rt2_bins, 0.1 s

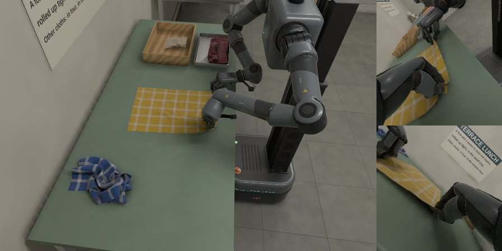R 336 22 22, 54 0 -84, 84 14 53, 0, tips 16 37 124, 24 51 125, 6 52 124, -13 42 59. L 351 262 17, 1 0 -100, -13 99 0, 2, tips 17 -38 124, 24 -56 125, 6 -55 125, -13 -42 58. Base. Camera 391 1151 963, 5 -68 -73, -100 -8 1

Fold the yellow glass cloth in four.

0 128 128 128 128 128 128 174 128 126 128 128 131 128 128 130 128 128 128 129 127 129 128 128 128 128 124 128 130 128 128 128 128 128 130 127 128 128 128 128 128 128
